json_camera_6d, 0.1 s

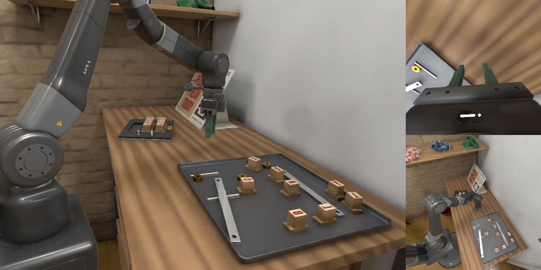R 24 -9 951, -6 95 30, 27 -28 92, 43. Base. Camera 365, 5 -95 -31
{"arm": {"position": [0.024, -0.009, 0.951], "rotation": [-0.963, -0.132, 0.237, 0.265, -0.280, 0.923], "gripper": 0.043}, "base": [0.000, 0.000, 0.000]}

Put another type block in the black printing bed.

{"arm": {"position": [0.059, 0.002, 0.925], "rotation": [-0.841, -0.201, 0.502, 0.539, -0.231, 0.810], "gripper": 0.043}, "base": [0.000, 0.000, 0.000]}
